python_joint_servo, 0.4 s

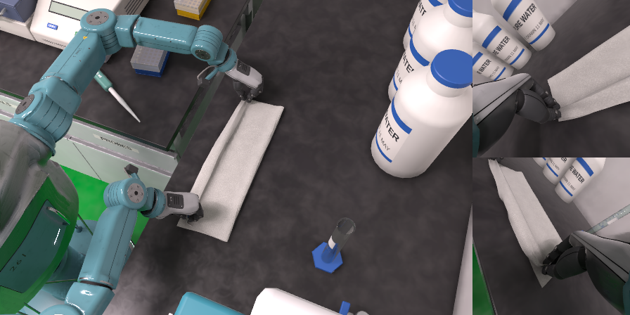R joints 102 -18 -93 85 -130 79 -101, 446 219 25, 0 0 -100, 88 48 0, 0, tips 15 38 125, 21 52 126, 4 51 126. L joints -42 74 60 98 75 -56 12, 456 604 25, 0 0 -100, -97 -26 0, 0, tips 14 -36 125, 21 -49 125, 4 -49 125. Torso joints 158. Camera 730 -61 1037, -20 41 -89, 92 38 -4
right.servo_j([1.781, -0.307, -1.627, 1.486, -2.263, 1.372, -1.769])
right.gripper.move(0.000)
right.move_thumb(0.015, 0.038, 0.125)
right.move_index(0.021, 0.052, 0.126)
right.move_middle(0.004, 0.051, 0.126)
left.servo_j([-0.733, 1.299, 1.051, 1.717, 1.308, -0.981, 0.202])
left.gripper.move(0.000)
left.move_thumb(0.014, -0.036, 0.125)
left.move_index(0.021, -0.049, 0.125)
left.move_middle(0.004, -0.049, 0.125)
torso.move(0.158)

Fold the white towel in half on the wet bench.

right.gripper.move(0.031)
right.move_thumb(0.015, 0.023, 0.124)
right.move_index(0.021, 0.069, 0.125)
right.move_middle(0.004, 0.070, 0.126)
left.gripper.move(0.031)
left.move_thumb(0.015, -0.024, 0.124)
left.move_index(0.021, -0.071, 0.126)
left.move_middle(0.004, -0.069, 0.125)
